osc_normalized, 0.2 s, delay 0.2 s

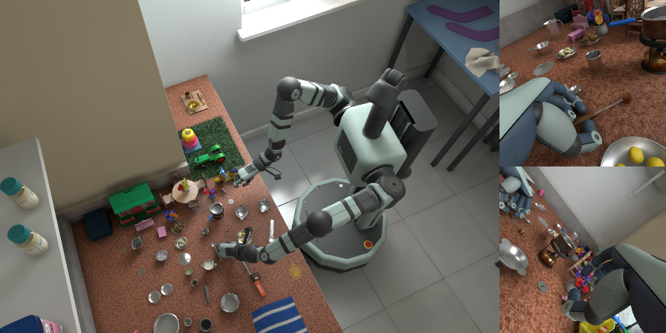R 555 -57 75, 48 12 -87, 84 22 49, 13, tips 15 22 91, 14 57 92, 5 36 62, -8 34 55. L 668 143 -1, -8 -50 -86, -99 15 1, 6, tips 15 -25 90, 16 -50 91, 5 -36 60, -8 -34 53. Base. Camera 705 683 1557, -13 -48 -87, -96 28 -1

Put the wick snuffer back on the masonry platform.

[-0.041, -0.094, 0.141, -0.011, 0.084, -0.046, 0.39, -0.004, -0.036, 0.006, -0.003, 0.030, 0.000, 0.000, 0.000, 0.000, 0.000, 0.000, 0.000, -0.045, 0.029, 0.170, 0.000, 0.000, 0.000, 0.78, -0.004, 0.028, 0.008, -0.006, -0.043, 0.010, 0.000, 0.000, 0.016, 0.000, 0.000, 0.014, 0.000, 0.000, 0.000]
